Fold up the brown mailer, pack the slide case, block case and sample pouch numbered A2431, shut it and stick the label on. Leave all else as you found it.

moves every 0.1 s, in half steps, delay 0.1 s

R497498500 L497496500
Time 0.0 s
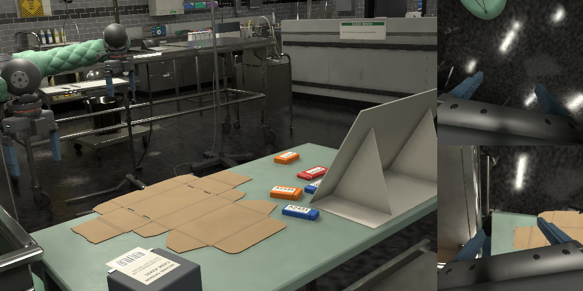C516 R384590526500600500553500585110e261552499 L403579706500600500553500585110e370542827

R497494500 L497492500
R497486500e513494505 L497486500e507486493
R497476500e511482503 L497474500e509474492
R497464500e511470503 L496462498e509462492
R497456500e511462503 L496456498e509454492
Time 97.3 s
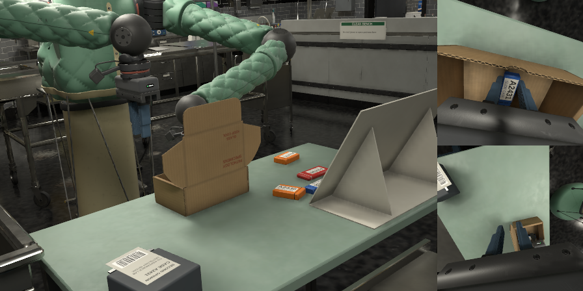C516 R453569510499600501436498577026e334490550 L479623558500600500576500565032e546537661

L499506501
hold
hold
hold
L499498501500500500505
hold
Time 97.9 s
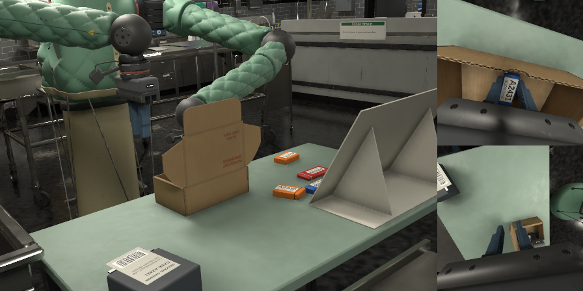C516 R453569510499600501436498577026e334490550 L479625558500600500576500565031e546538661

hold
hold
L499496501
hold
L499476501
L499440501
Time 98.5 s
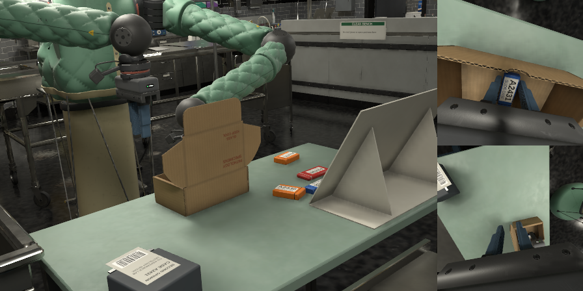C516 R453569510499600501436498577026e334490550 L479625558500600500576500565036e546538661

L499410501
L497396503e505460490
L508406512501508499500e510458499
L527426530501520499500e520464519
L544458546501528501500e528478540
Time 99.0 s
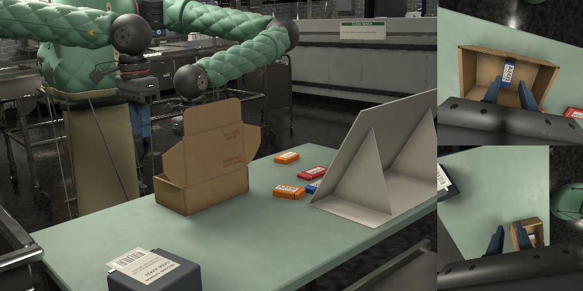C516 R453569510499600501436498577026e334490550 L480602560501600500579499561036e550528663

L557480554501534501500e531488553
L558496555500536500500e527494551
L557504557500536500500
L557502554500536500500
L557502554501536499500
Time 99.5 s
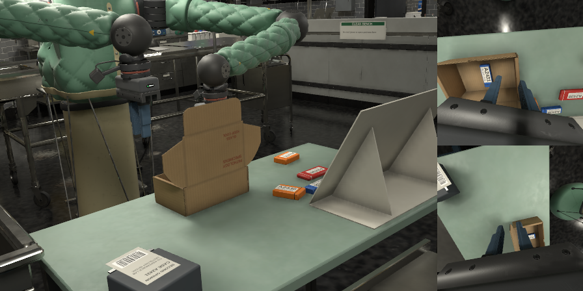C516 R453569510499600501436498577026e334490550 L494599572500600500593500536036e560523679

L555500555501536499500
L555500555500536500500e519494553
L558500555500536500500e518490556
L557500554500536500500e516490553
L555502555501536499500
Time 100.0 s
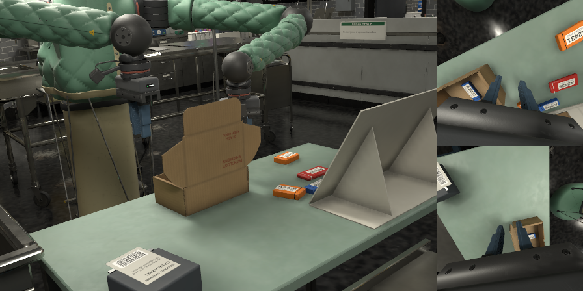C516 R453569510499600501436498577026e334490550 L512600588500600500600500499036e567520698

L554502554501536499500
L555502555500536500500
L555500555500536500500
L557500554501536499500
L557500554501536499500
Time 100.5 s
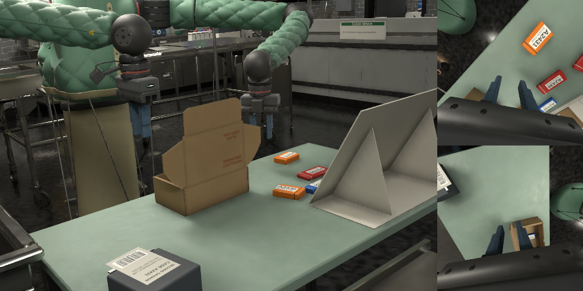C516 R453569510499600501436498577026e334491550 L528601602500600500594500466036e571518717

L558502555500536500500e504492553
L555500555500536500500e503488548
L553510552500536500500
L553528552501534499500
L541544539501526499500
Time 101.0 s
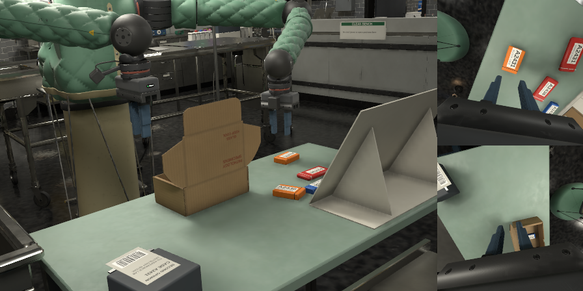C516 R453569510499600501436498577026e334491550 L544604617500600500577500436036e573515735

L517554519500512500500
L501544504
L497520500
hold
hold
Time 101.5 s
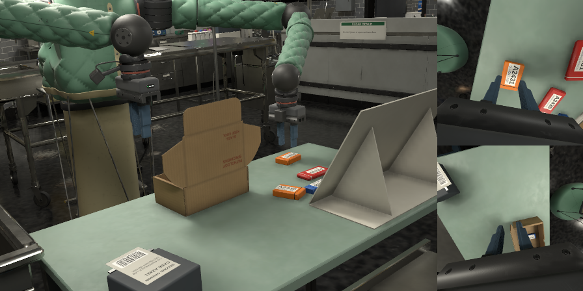C516 R453569510499600501436498577026e334491550 L548614620500600500571500430036e572518738

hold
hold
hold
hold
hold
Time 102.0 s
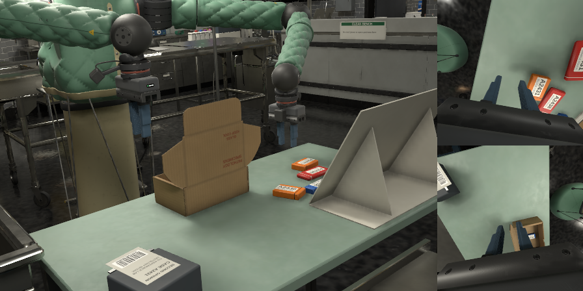C516 R453569510499600501436498577026e334491550 L548614620500600500572500430036e572518738

L514498482500500500533
L533498462e500506449
L545498451e500504443
L548498449
L542500454
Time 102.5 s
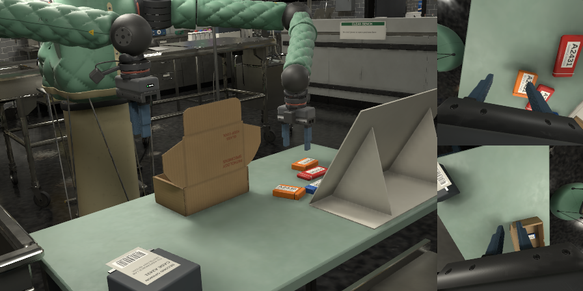C516 R453569510499600501436498577026e334491550 L556615612500600500571500430069e572518732

L533498462499502499500
L518496481
hold
hold
hold
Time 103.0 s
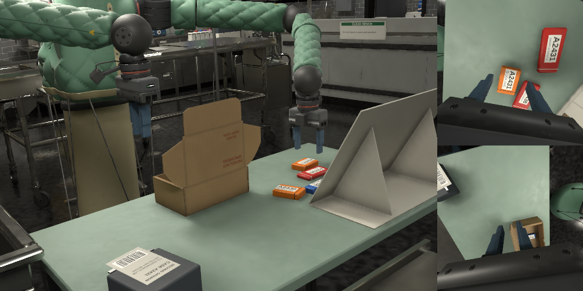C516 R453569510499600501436498577026e334491550 L562615605500600500571500430069e572519726

L503524500500500500494
L506550500
L504550502
L500534503e496514471
L497516503
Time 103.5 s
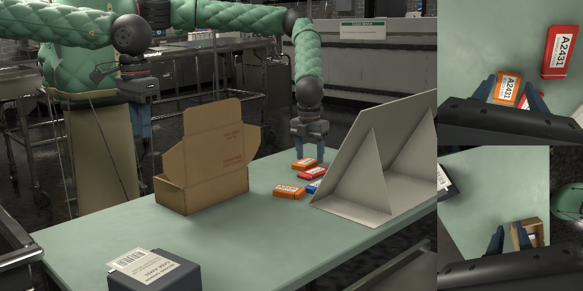C516 R453569510499600501436498577026e334491550 L563624605500600500571500430063e571522724

hold
hold
hold
hold
hold
L497496500500500500483
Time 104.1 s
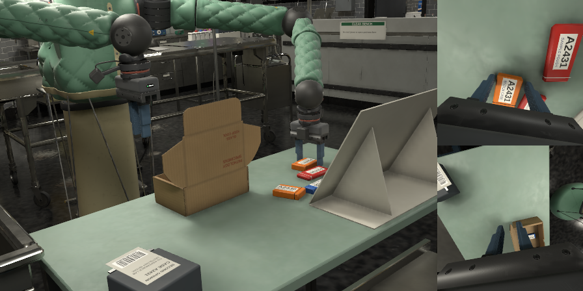C516 R453569510499600501436498577026e334491550 L563626605500600500571500430063e571522723

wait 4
L499496501
hold
hold
L497474503
L494436503
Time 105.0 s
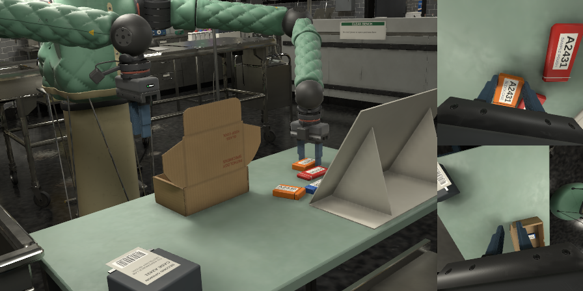C516 R453569510499600501436498577026e334491550 L563626605500600500571500430049e571522723

L479412500500494500500
L455406498500484500500
L430422494500476500500e500486476
L411440489500470500500e499488466
L402452487501468501500
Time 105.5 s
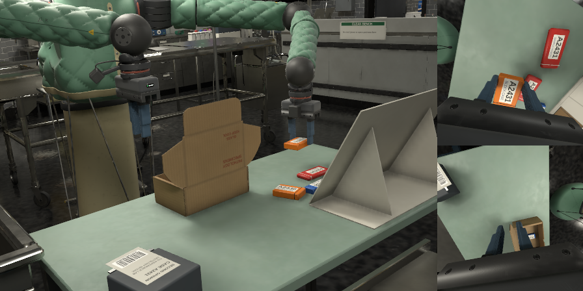C516 R453569510499600501436498577026e334491550 L555606605500600499578499437049e572516726

L397456485501466501500
L402460484500466500500
L398466479500464500500e492504434
L402474473500462500500e489506426
L407482463500462500500e487510420
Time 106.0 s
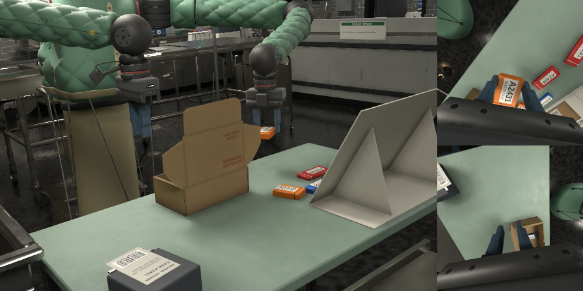C516 R453569510499600501436498577026e334491550 L528596600500600500594500465049e571515717

L413492457500464500500e484512417
L416496455499462501500
L417496453499462501500
L420496454500464500500
L420496451500464500500e469516409
